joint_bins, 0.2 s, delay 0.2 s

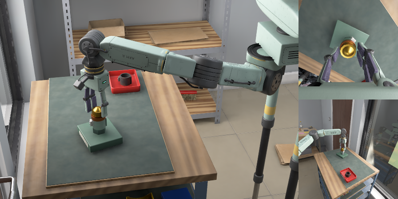R joints -38 114 93 66 66 97 -68, 833 29 136, 0 0 -100, 62 -78 0, 51. Torso joints 618. Camera 908 1345 985, -16 -83 -53, -98 19 0

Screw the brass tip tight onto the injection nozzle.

128 127 127 128 130 129 143 73 128
